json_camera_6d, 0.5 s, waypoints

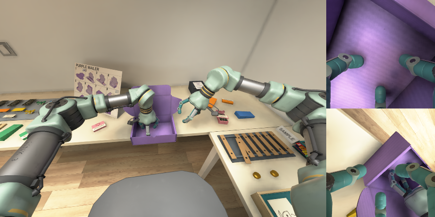R 112 40 560, -47 69 55, -84 -15 -53, 49, tips 0 -32 146, 28 16 146, -28 16 146. L -82 122 628, 0 76 65, -91 -28 32, 58, tips 0 39 146, 31 -18 145, -32 -19 145. Base. Head -7 40. Camera 515, 0 -76 -65
{"right": {"position": [0.112, 0.040, 0.560], "rotation": [0.280, 0.713, -0.642, -0.836, -0.148, -0.529], "gripper": 0.049, "thumb": [0.000, -0.032, 0.146], "index": [0.028, 0.016, 0.146], "middle": [-0.028, 0.016, 0.146]}, "left": {"position": [-0.082, 0.122, 0.628], "rotation": [-0.421, 0.593, -0.687, -0.907, -0.277, 0.317], "gripper": 0.058, "thumb": [0.000, 0.039, 0.146], "index": [0.031, -0.018, 0.145], "middle": [-0.032, -0.019, 0.145]}, "base": [0.000, 0.000, 0.000], "head": [-0.122, 0.700]}

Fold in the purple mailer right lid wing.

{"right": {"position": [0.141, 0.010, 0.583], "rotation": [0.200, 0.858, -0.473, -0.587, -0.282, -0.759], "gripper": 0.049, "thumb": [0.000, -0.032, 0.146], "index": [0.028, 0.017, 0.147], "middle": [-0.029, 0.016, 0.146]}, "left": {"position": [-0.083, 0.131, 0.633], "rotation": [-0.422, 0.586, -0.692, -0.907, -0.274, 0.321], "gripper": 0.064, "thumb": [0.000, 0.040, 0.147], "index": [0.034, -0.019, 0.147], "middle": [-0.035, -0.020, 0.147]}, "base": [0.000, 0.000, 0.000], "head": [-0.122, 0.700]}
